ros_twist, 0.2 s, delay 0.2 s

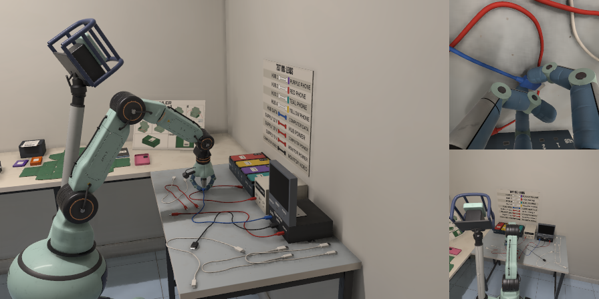R 463 213 13, 2 24 -97, 8 97 24, 23, tips 0 28 101, 14 5 136, -14 5 136. Base. Camera 171 -1407 710, 22 93 -30, 97 -24 -2

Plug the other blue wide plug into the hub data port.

twist: {linear: {x: 0.000, y: 0.000, z: 0.030}, angular: {x: 0.00, y: 0.00, z: 0.00}}
gripper: {position: 0.008}
thumb: {thumb_x: 0.000, thumb_y: 0.000, thumb_z: -0.009}
index: {index_x: 0.000, index_y: 0.000, index_z: 0.000}
middle: {middle_x: 0.000, middle_y: 0.000, middle_z: 0.000}
cmd_vel: {linear: {x: 0.000, y: 0.000}, angular: {z: 0.00}}
